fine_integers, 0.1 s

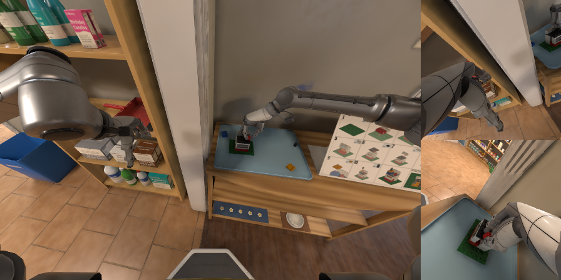R 625 -187 98, 1 2 -100, 13 99 2, 6, tips 16 37 134, 27 61 136, 7 57 135, -11 47 60. L 433 225 230, 0 0 -100, -100 0 0, 104, tips 9 10 133, 25 -112 135, 6 -113 135, -11 -113 131. Base. Camera 136 0 565, 70 0 -71, 0 -100 0
62501,-18713,9848,2088,31255,302,550,1642,3741,13382,2671,6098,13590,710,5725,13495,-1064,4706,6010,43251,22478,22979,22201,-22199,-21,10370,876,995,13308,2491,-11244,13485,648,-11260,13530,-1139,-11325,13129,0,0,0

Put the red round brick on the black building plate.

62522,-18998,9766,2093,31260,298,0,1841,5190,12932,2319,4845,13111,715,5613,13451,-1063,4713,6012,43250,22457,22988,22210,-22208,-10,10370,876,996,13308,2492,-11244,13485,648,-11260,13531,-1140,-11325,13129,2,3,3
